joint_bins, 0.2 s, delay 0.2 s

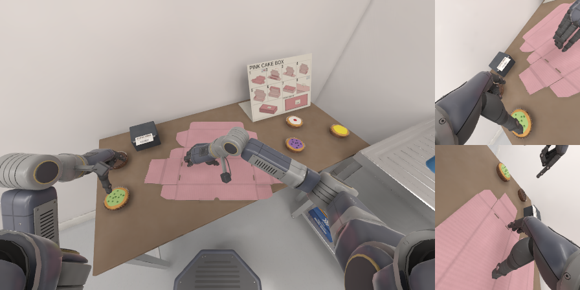R joints 22 52 -76 92 56 -61 -36, 471 60 74, 32 0 -95, 0 100 0, 96, tips 15 -12 123, 21 106 124, 4 106 125, -13 107 122, -28 104 102. L joints 90 37 -61 127 46 -99 4, 376 335 163, 0 0 -100, -100 0 0, 72, tips 15 12 123, 15 -105 124, 6 -43 74, -10 -40 67, -21 -39 60. Torso joints 572. Base. Head 0 50. Camera 110 1 629, 64 0 -77, 0 -100 0

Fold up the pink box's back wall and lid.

128 128 128 128 128 128 128 255 128 128 128 128 128 128 128 128 128 128 128 128 128 128 128 128 128 128 128 128 128 128 190 128 128 128 128 128 128 128 128 128 128 128 128 128 128 128 128 128 128 128 128 128
